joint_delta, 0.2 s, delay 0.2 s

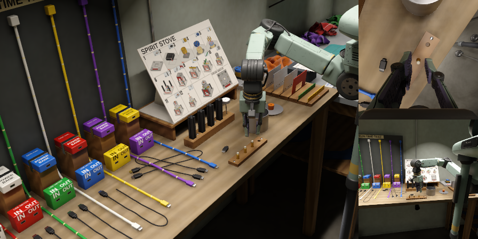R joints -14 112 -82 113 -67 99 -2, 371 383 940, 12 -14 -98, -76 -64 0, 24. Torso joints 618. Base. Camera -484 1326 1703, 70 -52 -49, -63 -78 -8

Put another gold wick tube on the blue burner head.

R500494492505490489502500 B500500500
